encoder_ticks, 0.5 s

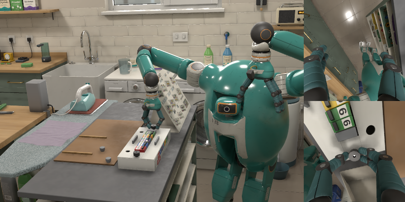R joints 79 106 -73 142 97 -74 130, 271 -326 967, 0 1 -100, 25 -97 -1, 23, tips 0 -21 146, 12 18 146, -12 20 146. L joints 118 81 -73 92 -63 113 -46, 409 305 1241, 0 0 -100, 0 -100 0, 126, tips 0 75 145, 12 -74 147, -12 -74 147. Torso joints 481. Base. Camera 1508 882 1647, -68 -67 -30, -69 72 -5
2941,3251,1212,3666,3154,1204,3528,23,0,-21,146,12,18,146,-12,20,146,3394,2966,1223,3097,1333,3338,1523,126,0,75,145,12,-74,147,-12,-74,147,481,0,0,2048

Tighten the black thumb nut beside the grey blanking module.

2911,3253,1245,3666,3156,1201,2801,32,0,-25,145,12,24,147,-12,23,146,3394,2966,1223,3097,1333,3338,1523,126,0,75,145,12,-74,147,-12,-74,147,481,0,0,2048
